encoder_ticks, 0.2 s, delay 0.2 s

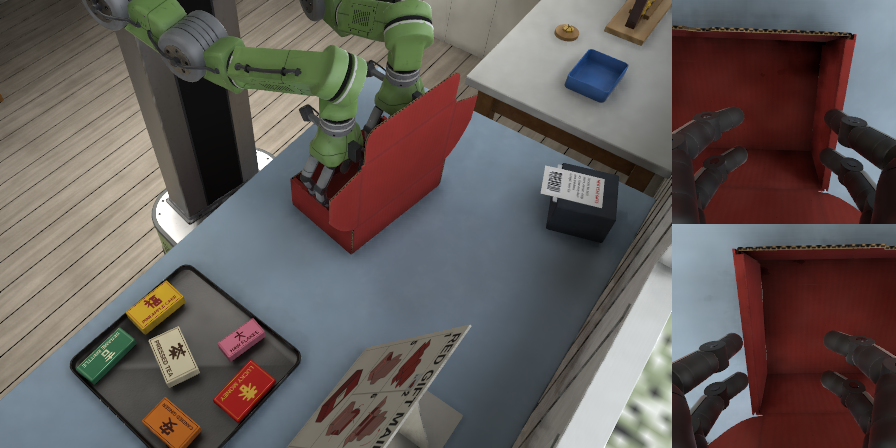R joints -14 -3 64 48 125 141 49, 525 -86 109, 0 0 -100, -1 100 0, 63, tips 18 -40 146, 18 39 146, -18 39 146, -18 -39 146. L joints -15 2 50 64 114 155 39, 519 78 114, 0 0 -100, -1 100 0, 63, tips 19 39 147, 18 -40 147, -18 -39 147, -18 39 147. Torso joints 704. Base. Camera 1061 -602 976, -43 42 -80, 69 73 1
1887,2018,2781,2591,3469,3658,2600,63,18,-40,146,18,39,146,-18,39,146,-18,-39,146,1875,2076,2613,2772,3341,3816,2497,63,19,39,147,18,-40,147,-18,-39,147,-18,39,147,704,0,0,2048

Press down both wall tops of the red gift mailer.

1881,2035,2710,2612,3516,3596,2653,64,18,-40,146,18,39,146,-18,40,146,-18,-40,146,1890,2098,2522,2810,3404,3740,2546,63,19,39,147,18,-40,146,-18,-39,147,-18,40,147,704,0,0,2048
